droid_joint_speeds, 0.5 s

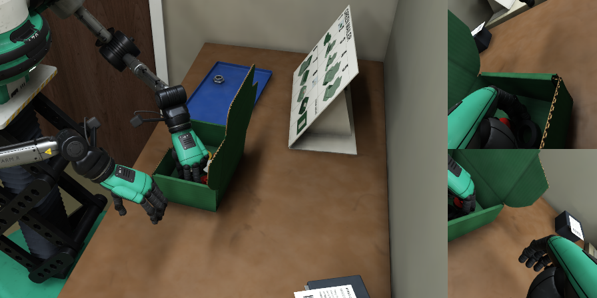R joints 37 77 -49 122 52 -51 36, 454 -267 899, -1 0 -100, 97 24 -1, 56, tips 15 12 125, 21 82 125, 4 82 125, -12 83 121, -27 85 110. L joints 37 13 -50 86 33 -61 0, 494 -56 798, -1 0 -100, -67 74 1, 37, tips 15 -14 125, 24 -66 126, 6 -66 126, -10 -43 56, -22 -42 51. Torso joints 287. Base. Camera 788 -924 1656, -17 75 -64, 98 22 0

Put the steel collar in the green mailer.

[0.00, 0.00, 0.00, 0.00, 0.00, 0.00, 0.00, 0.42, 0.000, 0.000, 0.000, 0.000, 0.000, 0.000, 0.000, 0.000, 0.000, 0.000, 0.000, 0.000, 0.000, 0.000, 0.000, 0.00, 0.00, 0.00, 0.00, 0.00, 0.00, 0.00, 0.56, -0.002, 0.046, 0.007, 0.004, -0.026, 0.006, -0.001, -0.025, 0.009, 0.000, 0.000, 0.000, 0.000, 0.000, 0.000, 0.000, 0.000, 0.000, 0.000]
